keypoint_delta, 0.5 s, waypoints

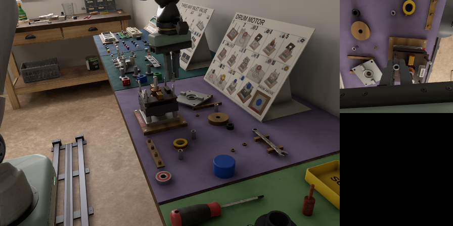R -11 275 777, 0 100 0, -89 0 -46, 11. Camera 442, -3 46 89, 100 7 0

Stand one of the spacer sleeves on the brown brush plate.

R499504505491500495511500506
